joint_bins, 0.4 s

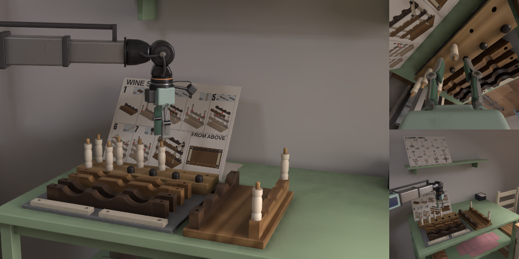R joints -27 89 143 132 0 -89 -20, 705 334 953, 0 0 -100, 73 -68 0, 40. Torso joints 707. Camera 1332 -1122 1336, -33 92 -23, 94 34 1

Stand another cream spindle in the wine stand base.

128 117 129 129 128 139 130 109 128
